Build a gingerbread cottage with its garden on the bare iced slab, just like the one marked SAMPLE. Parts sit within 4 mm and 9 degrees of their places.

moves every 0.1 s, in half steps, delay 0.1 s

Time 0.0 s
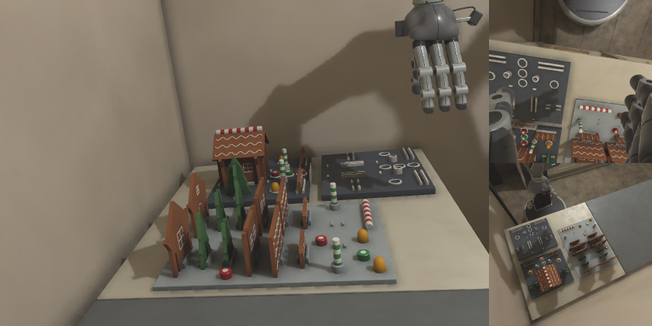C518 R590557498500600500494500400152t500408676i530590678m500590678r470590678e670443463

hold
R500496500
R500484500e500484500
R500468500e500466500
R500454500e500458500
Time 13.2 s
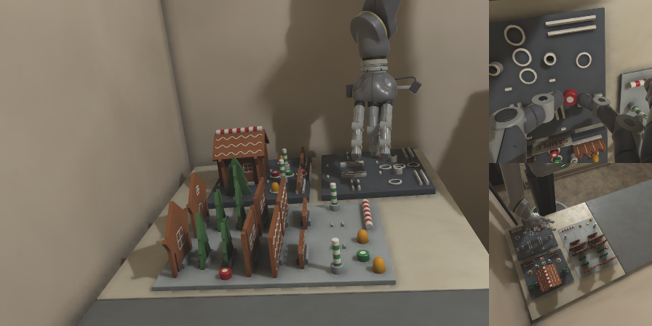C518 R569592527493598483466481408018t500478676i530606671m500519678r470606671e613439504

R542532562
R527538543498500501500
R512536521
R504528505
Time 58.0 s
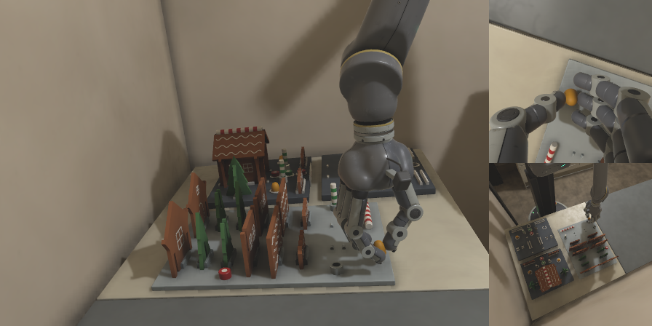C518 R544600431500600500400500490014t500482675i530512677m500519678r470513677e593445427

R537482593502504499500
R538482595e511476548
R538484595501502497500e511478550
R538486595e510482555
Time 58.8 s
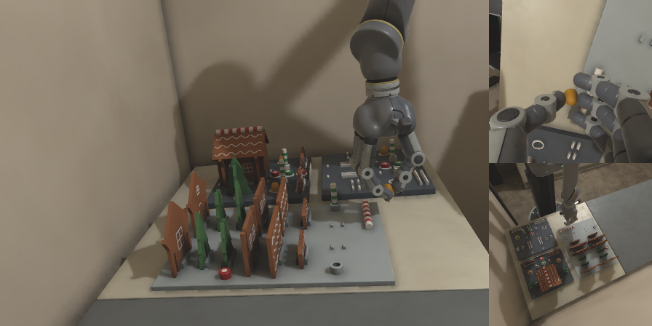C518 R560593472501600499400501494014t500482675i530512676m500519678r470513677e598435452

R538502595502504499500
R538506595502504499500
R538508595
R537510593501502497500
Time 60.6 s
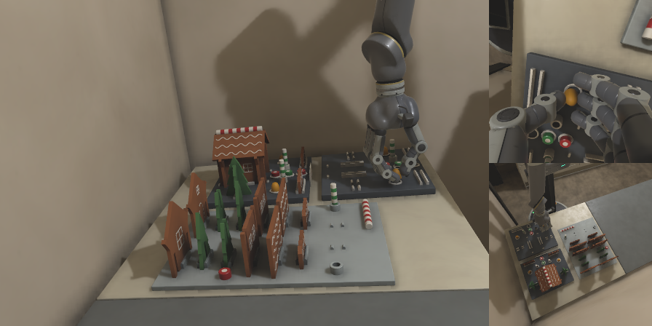C518 R575602512504600500400504498014t500482675i530512676m500519678r470513677e595441482

hold
R500500500499500498500
R497500499499500494500
R496502500500500491500
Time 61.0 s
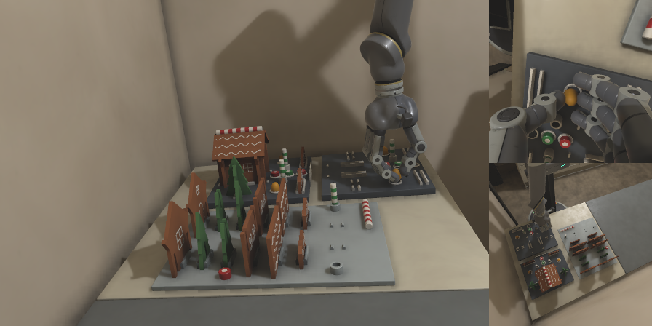C518 R575602512505600500400505498014t500481675i530512676m500519678r470513677e594442481

R496502500500500491500
R496502502500500491500
R496506502
R498508501
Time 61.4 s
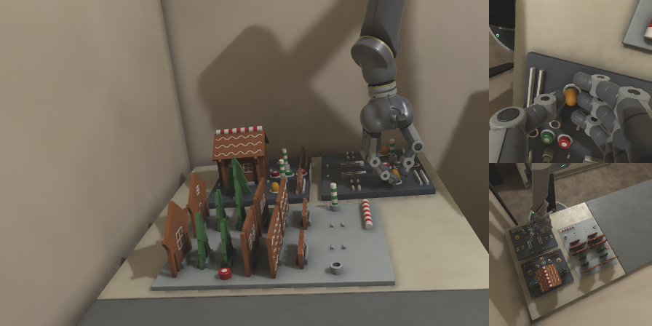C518 R574602512512599500401512498014t500481675i530512676m500519678r470513677e590445477

R497504499
R497502499
R499502498499500507500
R503502501500500513500
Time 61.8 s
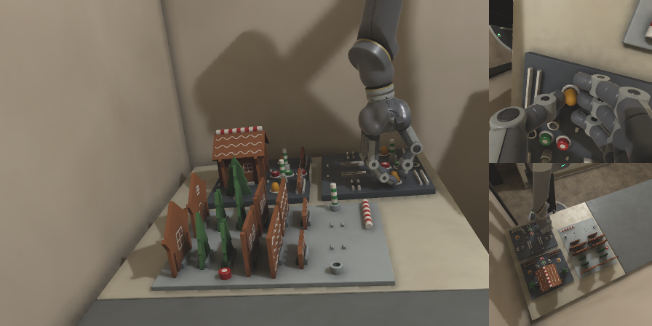C518 R573603512511599500401511498014t500481675i530512676m500519678r470513677e590445479

R507502501501500517500
R506502499501500515500
hold
hold
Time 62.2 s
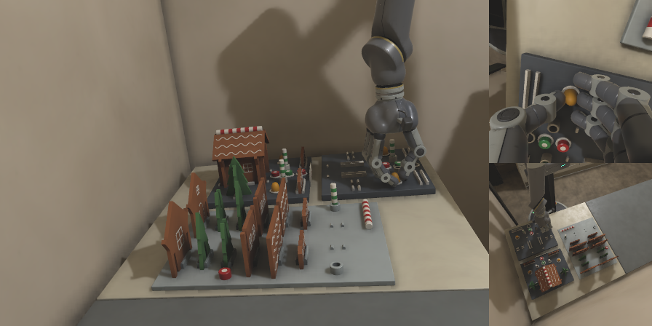C518 R574604512500600500400500498014t500481675i530512676m500518678r470513677e596442486

Rt500504499m500493498
Rt500502499m500497499
Rt500499500m500501500
Rt500498500i500502500m500502500r500502500
Rt500497500i500504500m500503500r500504500
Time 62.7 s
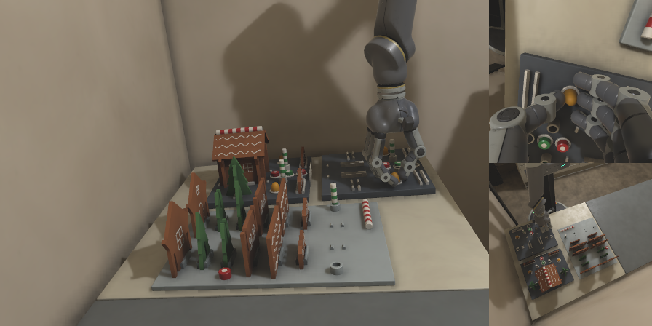C518 R574604512500600500400500498016t500480675i530512676m500520678r470513677e596442486

Rt500496500i500505500m500503500r500505500
Rt500497500i500506500r500506500
Ri500506501m500501500r500505501
Rt500498500i500505501r500505501
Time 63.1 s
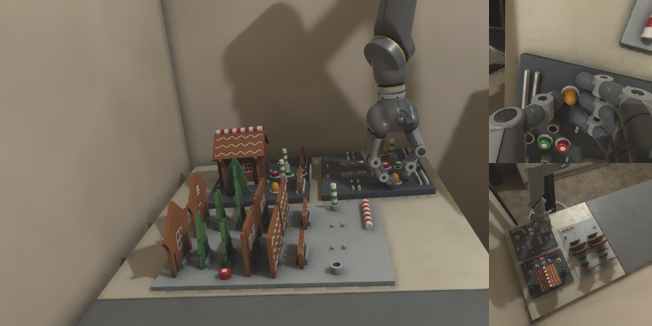C518 R574604512500600500400500498022t500477675i530517676m500522678r470517677e596442486

hold
Ri500502501
R501490502
R500476500
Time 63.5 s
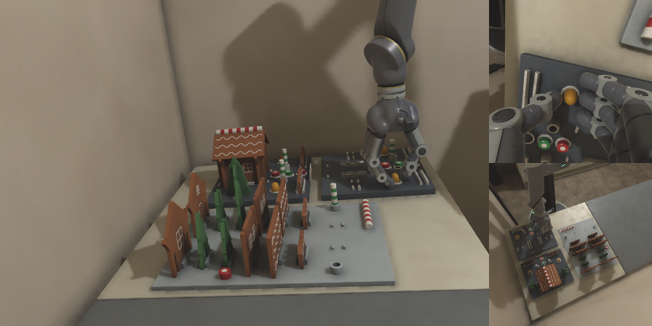C518 R574604512500600500400500498024t500476675i530522678m500522678r470522677e596441485

R489460490501502502500
R470450479
R448452460501504502500
R428462446499504503500e492488431
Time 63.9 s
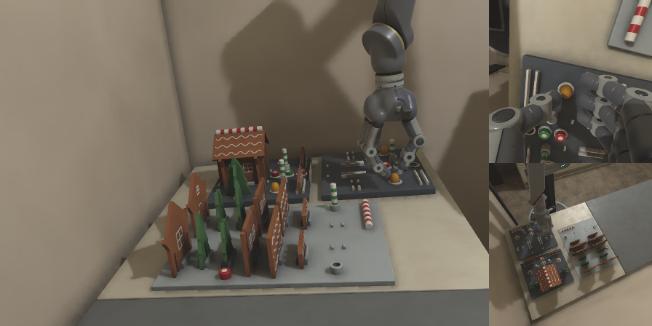C518 R570594509499600500400499500024t500475675i530522678m500522678r470522677e600436476

R420470438499504503500e486498433
R417472437501506502500
R418474439502506504500
R417474437500504504500
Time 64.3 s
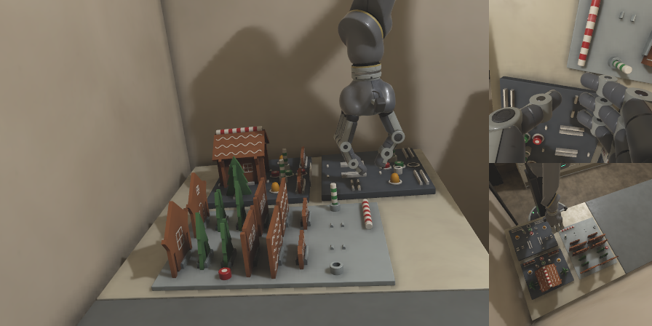C518 R554588497498600500400498503024t500475675i530522678m500522678r470522677e598435465

R417476437500504504500
R417478437500506504500
R419480436500506504500
R417480437500504504500
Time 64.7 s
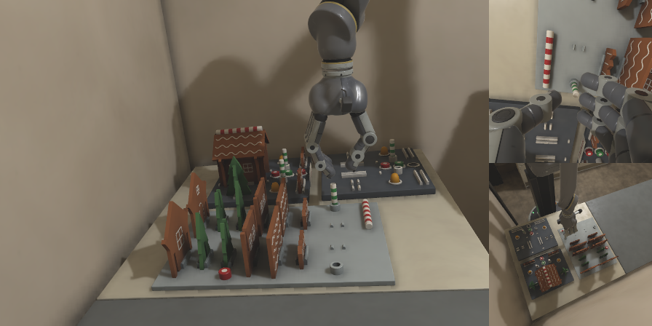C518 R534582481494600501400494508024t500475675i530522678m500522678r470522677e594438451

R415484438500504504500
R415486436500504504500
R416490436500504504500
R416494436500506504500
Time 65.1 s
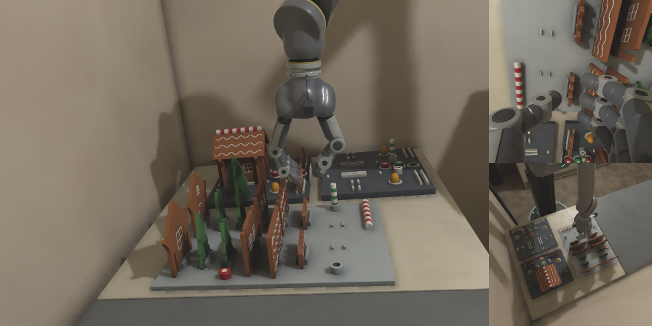C518 R515579466492600501401492511024t500475675i530522678m500522678r470522677e589444442

R415496436500506504500
R415498436501504506500
R424506443499504507500e473544466
R438514452498504505500
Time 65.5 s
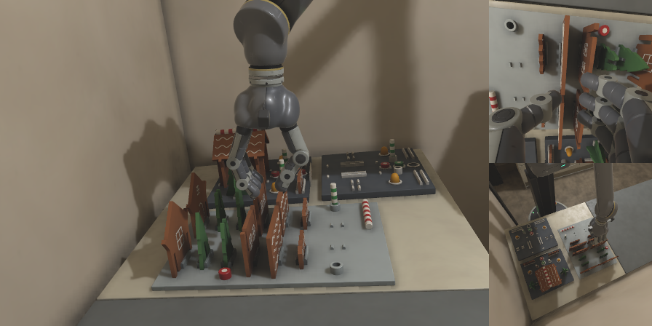C518 R496578452489599502402489515024t500475675i530522678m500522678r470522677e583454434

R460522472
R485528492
R500520500
hold
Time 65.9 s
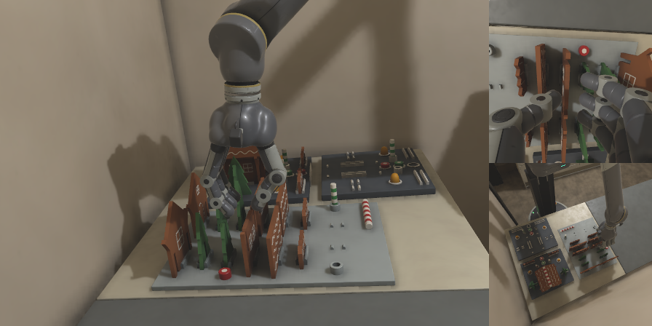C518 R489583446488599502402488517024t500475675i530522678m500522678r470522677e579459432

R500500500
hold
Rt500501501i500499500m500498500r500500501
R502512499t500504501i500495500m500495500r500496501
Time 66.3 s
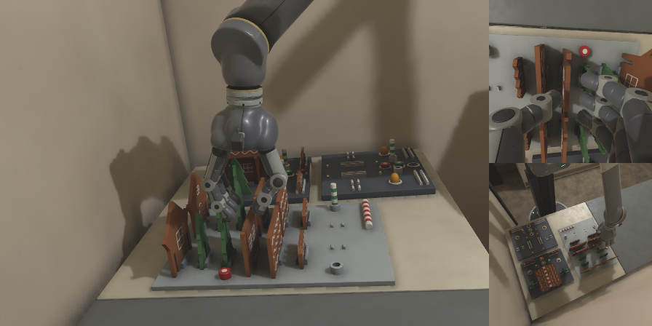C518 R489584447487599501402487517024t500475675i530522678m500522678r470522677e579460432

R505528496503500501500t500504500m500495500
R503534496t500501500i500499500m500499500r500499500
R502528499t500505498i500498499m500497499r500498499
R501516502t500501500i500499500m500499500
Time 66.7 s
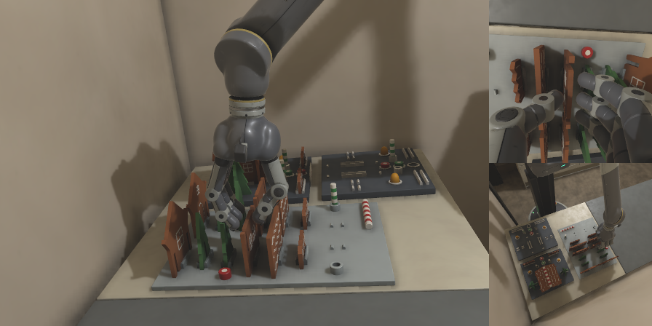C518 R490588446487599503402487516017t500478676i530518678m500518678r470519678e578462431

Rt500504499i500498500m500497499r500497499
Rt500505498i500497499m500497499r500496499
Rt500507498i500497499m500496499r500496499
Rt500499501i500500501m500500501r500501501
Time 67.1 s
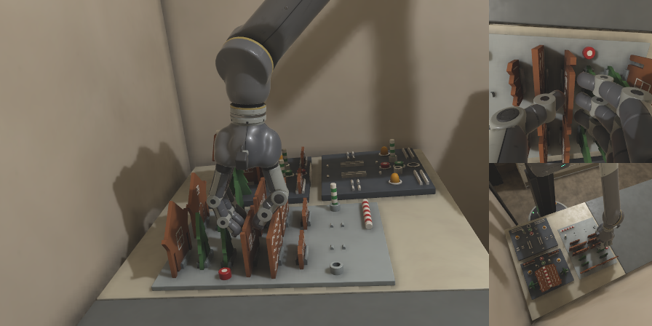C518 R490591446487599503402487517010t500482675i530516677m500516677r470516677e577463431

Rt500501502i500497501m500497501r500497501
Rt500501502m500497501
Rt500503501i500495500m500495500r500495500
Rt500505500i500495500m500494500r500495500
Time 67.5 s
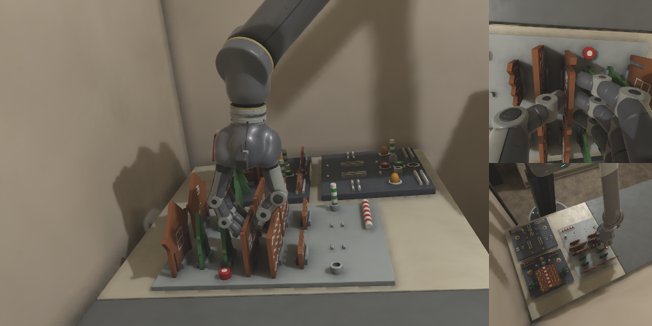C518 R490591446487599503402487517006t500484676i530514678m500513678r470514678e577463431

Rt500501500i500495500m500499500r500495500
Rt500502499i500499499m500499499r500499499
Rt500506497i500498498m500497498r500498498
Rt500511496i500497498m500495498r500497498
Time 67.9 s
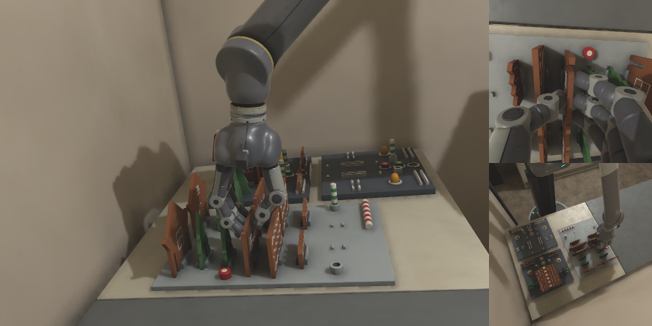C518 R490590446487599503402487517005t500484677i530511678m500512678r470512678e577463431

Rt500512495i500495498m500494498r500495498
hold
hold
R500498500
R500488500
